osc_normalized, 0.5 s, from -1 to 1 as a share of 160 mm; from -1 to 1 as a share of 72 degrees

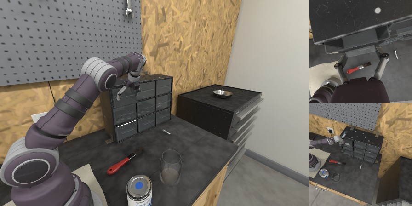R 301 216 249, 0 55 -83, 100 0 0, 75. Camera 59 -268 425, 59 72 -37, 77 -63 0

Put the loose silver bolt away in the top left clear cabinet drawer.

[0.001, -0.389, -0.001, 0.000, 0.000, 0.000, -0.30]
